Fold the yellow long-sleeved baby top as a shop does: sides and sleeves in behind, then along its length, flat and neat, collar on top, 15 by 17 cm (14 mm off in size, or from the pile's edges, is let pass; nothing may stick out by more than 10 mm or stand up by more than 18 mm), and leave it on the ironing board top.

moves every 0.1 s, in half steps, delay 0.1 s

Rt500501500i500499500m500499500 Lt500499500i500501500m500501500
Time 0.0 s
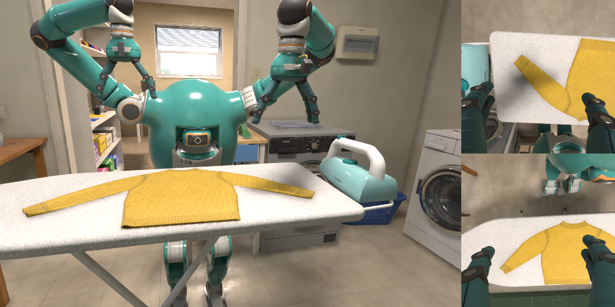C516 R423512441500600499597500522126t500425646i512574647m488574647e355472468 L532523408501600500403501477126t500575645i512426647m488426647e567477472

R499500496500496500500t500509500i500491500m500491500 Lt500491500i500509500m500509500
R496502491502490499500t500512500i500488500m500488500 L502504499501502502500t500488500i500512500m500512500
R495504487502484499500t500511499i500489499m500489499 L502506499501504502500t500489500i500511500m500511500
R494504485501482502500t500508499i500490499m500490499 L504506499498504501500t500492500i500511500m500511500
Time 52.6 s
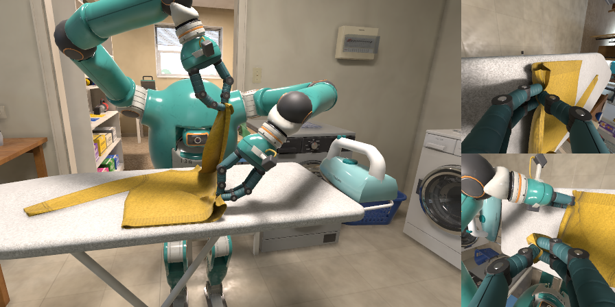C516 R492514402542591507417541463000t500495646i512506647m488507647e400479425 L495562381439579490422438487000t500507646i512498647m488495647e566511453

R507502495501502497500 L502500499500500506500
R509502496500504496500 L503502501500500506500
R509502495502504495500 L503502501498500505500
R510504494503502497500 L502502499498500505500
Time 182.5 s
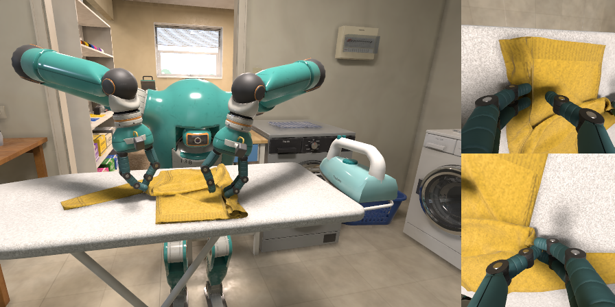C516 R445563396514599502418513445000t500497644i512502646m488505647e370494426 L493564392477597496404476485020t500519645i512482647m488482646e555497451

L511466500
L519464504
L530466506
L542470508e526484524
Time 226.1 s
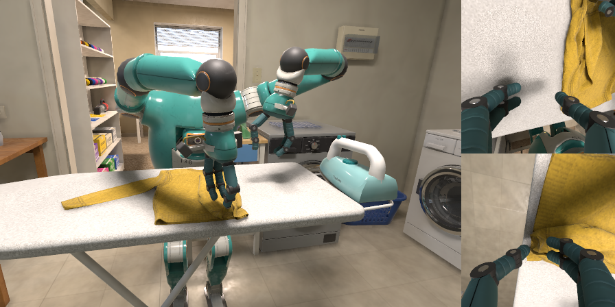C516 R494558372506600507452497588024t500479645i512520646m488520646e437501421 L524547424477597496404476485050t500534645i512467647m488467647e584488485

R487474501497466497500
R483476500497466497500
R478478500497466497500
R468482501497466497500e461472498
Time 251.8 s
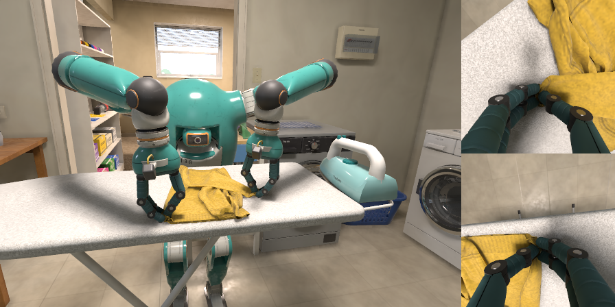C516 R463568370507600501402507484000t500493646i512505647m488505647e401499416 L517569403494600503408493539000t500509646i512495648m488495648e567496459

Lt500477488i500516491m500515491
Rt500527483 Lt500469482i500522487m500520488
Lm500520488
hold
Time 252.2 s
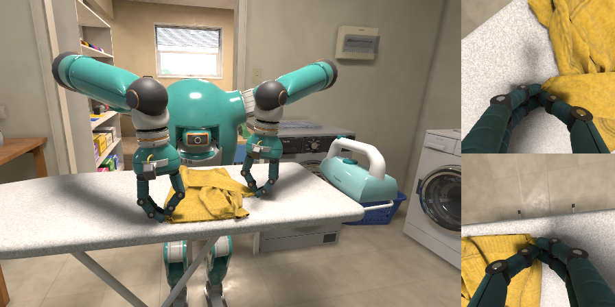C516 R463568370507600501402507484000t500494645i512505646m488505647e401499416 L517569403494600503408493539000t500508646i512496647m488497646e566496458

hold
R497502499 L499498498500500500500
R497500499501500502500 L497490499
R497496497 L494484502501498502500
R499492498499500503500 L493478503500498504500e501486508
R499490498499500503500 L493476503500498504500
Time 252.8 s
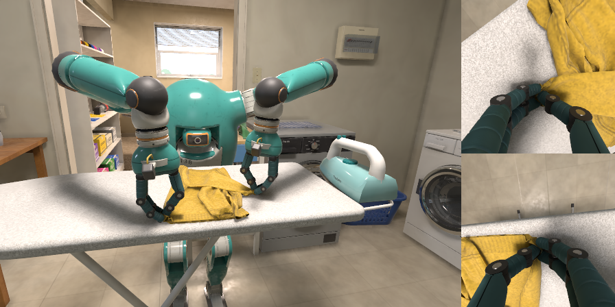C516 R463567370506600501401507484000t500494645i512505646m488505647e402498416 L516567403493600503408492538000t500507646i512496647m488497646e566496459

R500490500500500504500 L495474504499498503500
R501488497 L498476505499496503500
R503488497499500503500 L500476504500496504500
R504488499500500504500 L500476506500496506500
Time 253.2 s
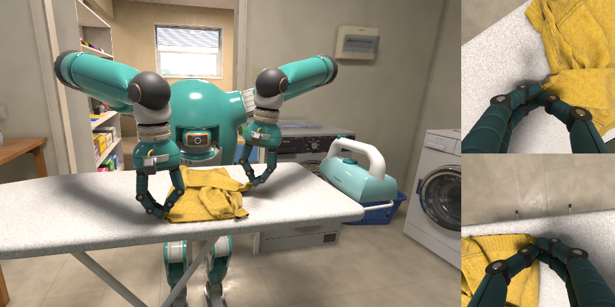C516 R463565370504600501401504484000t500494645i512505646m488505647e403498416 L515561404490600502407490536000t500507646i512496647m488497646e567493461

R506490500500500504500 L503478507500496506500
R508490499500500504500 L507480508500494504500
R511490500500500504500 L512480508500494504500
R515492501500500504500 L513480510500494506500
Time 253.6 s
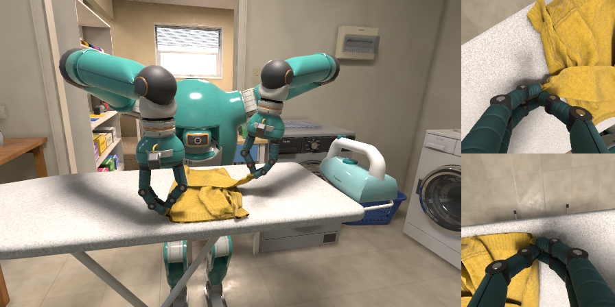C516 R464562369501600500401501484000t500494645i512505646m488505647e406497416 L516556406486599501406487533000t500507646i512496647m488497646e569492463

R517492500498500505500 L514482509500494506500
R517492500498500507500e531494503 L516484509500494506500
R515492501e529494502 L516486509502494506500
R515496501500500504500e525496503 L516490509501494504500
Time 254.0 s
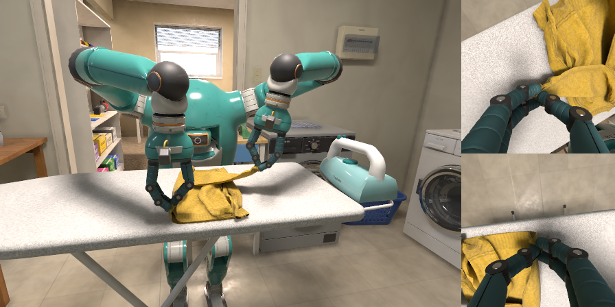C516 R468561370497600499401497484000t500494645i512505646m488505647e411496417 L519552408481598500406482529000t500507646i512496647m488497646e573491467

R513498501 L514494508501496504500
R509498501 L508496505
hold
hold
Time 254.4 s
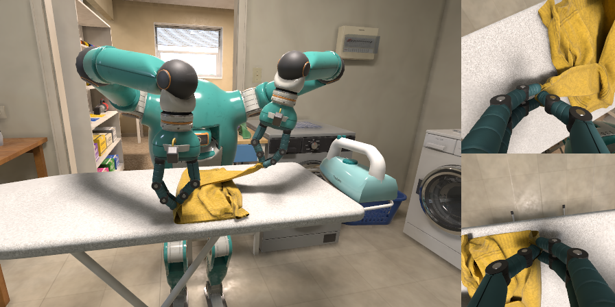C516 R470560370495600499401495484000t500494645i512505646m488505647e415495417 L521551409479598501406480526000t500507646i512496647m488497646e576491470

hold
hold
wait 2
R504502500500500504500 L500502500
R509504501498498507500 L500504500
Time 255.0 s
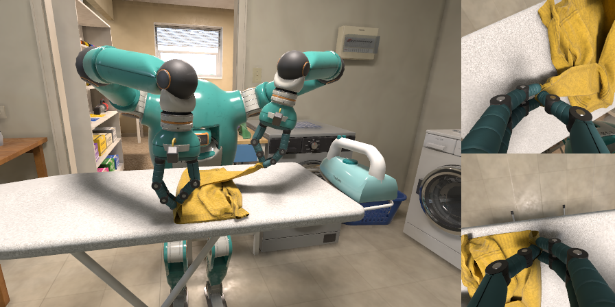C516 R470560370495600499401495484000t500494645i512505646m488505647e415495417 L521551409479598501406480526000t500507646i512496647m488497646e576491470

R513504501499498509500 L500506500
R514506503498498511500 L501506502
R514508503499498513500 L501508502
R516508502499498513500 L500508500
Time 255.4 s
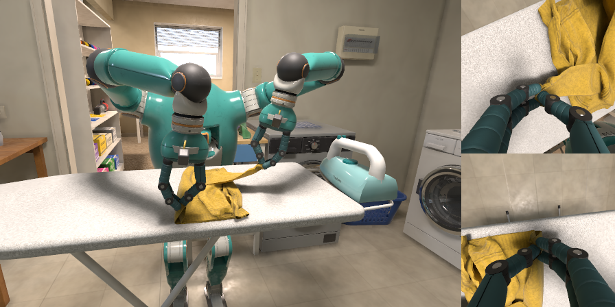C516 R472561370487599498402487483000t500494645i512505646m488505647e421496418 L521552409479598501406480526000t500507646i512496647m488497646e576491470

R516510502497498514500 L500508500
R516512502498498516500 L501508502
R512512504498498516500 L501508502
R512512504498496516500 L500508500498498501500
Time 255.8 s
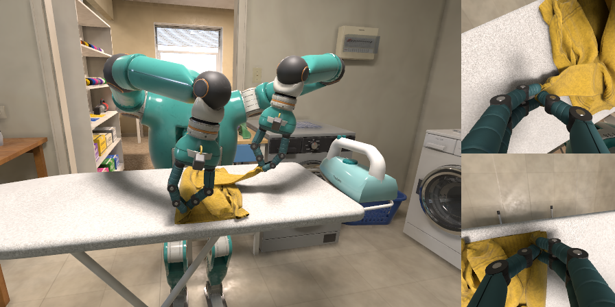C516 R475563371478598497404478482000t500494645i512505646m488505647e430499419 L521554409479598501406480526000t500507646i512496647m488497646e576492470

R510510503499496513500 L500506500
R508510503500498511500 L500506500500500500500
hold
hold
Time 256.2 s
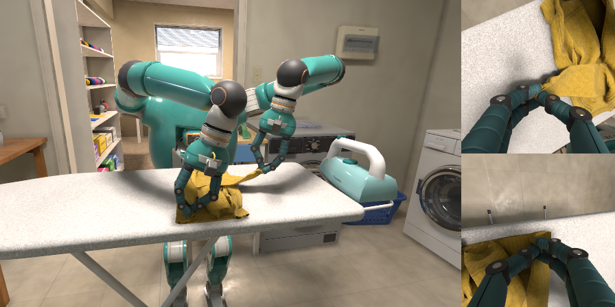C516 R477565371468595495407468480000t500494645i512505646m488505647e438502421 L521555409479598500405480526000t500507646i512496647m488497646e577492470

hold
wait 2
R503500501t500525484i500481490m500480489
R504498500t500513492i500491495m500491494
R507498502t500496498i500506499m500505498
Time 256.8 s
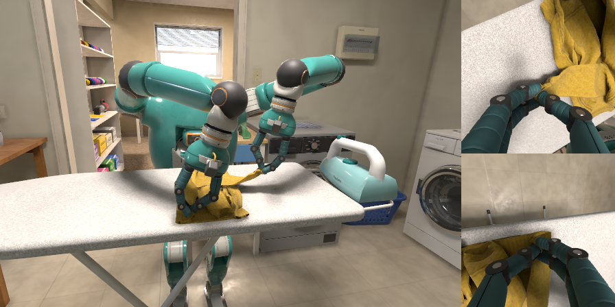C516 R477565371468595495407468480000t500494645i512505646m488505647e438502421 L521555409479598500405480526000t500507646i512496647m488497646e577492470

R507498502t500487500i500513500m500512500
R506498500499498498500t500485501i500514501m500513501
R506498500500498496500t500489501
R504496500500500496500t500496500i500504500m500504500
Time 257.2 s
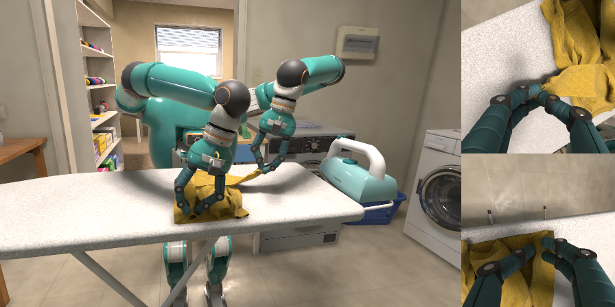C516 R479565372468595495407468480014t500484645i512515646m488515646e439503422 L521555409479598500405480526000t500507646i512496647m488497646e577492470

R504494500500502496500
R504488500502500493500t500501500i500499500
R504482500501500491500
R503476501503500490500
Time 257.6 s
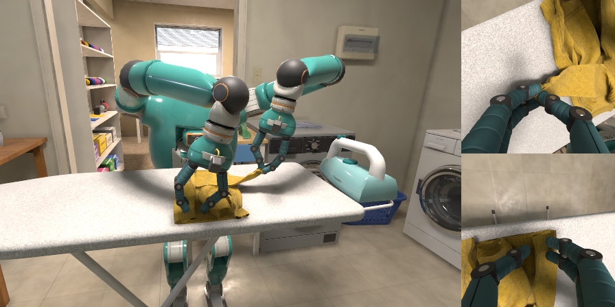C516 R480563372472596496406472480021t500480645i512519646m488518646e438502421 L521555409479598500405480526000t500507646i512496647m488497646e577492470

R500474500502500489500
R497472499502502489500
R497470499502502489500
R496470500502502489500
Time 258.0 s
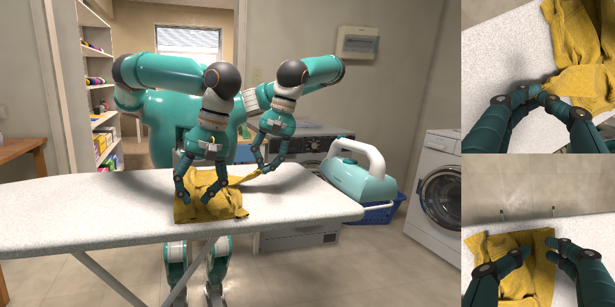C516 R480558372480598497404480480020t500481645i512518646m488518646e434498421 L521555409479598500405480526000t500507646i512496647m488497646e577492470

R492470501501502487500
R484472508501500487500
R470474516502500489500
R454476531502502489500
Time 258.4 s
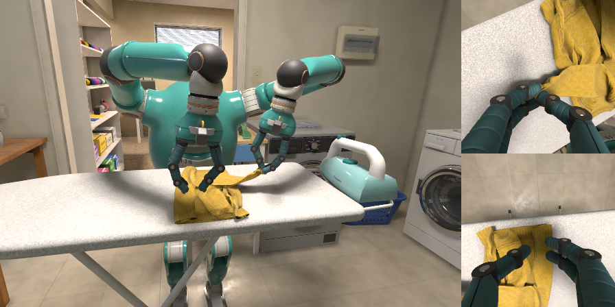C516 R478552372489599498403489481020t500481645i512518646m488518646e426494420 L521555409479598500406480526000t500507646i512496647m488497646e577492470

R439476543502502489500e396456508
R430480551504502488500
R427484556504502488500
R430492557504502488500
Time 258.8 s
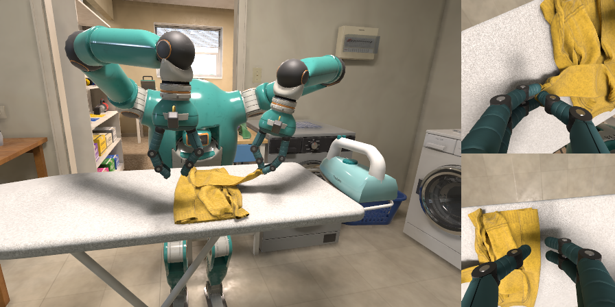C516 R467547381498600499402498482020t500481645i512518646m488518646e405485421 L521555409479598500406480526000t500507646i512496647m488497646e577493470

R435496555504500488500
R439498553502500489500
R442500555502502489500
R444502554504502488500
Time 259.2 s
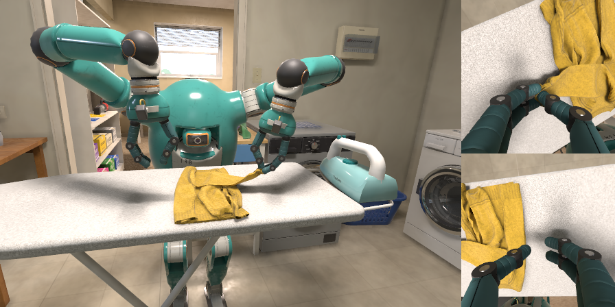C516 R453545393508600501402508482020t500481645i512518646m488518646e382484426 L521555409479598500406480526000t500507646i512496647m488497646e577493470

R445500553504500488500e421508539
R450500549505500490500e428508541
R454500548505502490500
R458502542504502488500
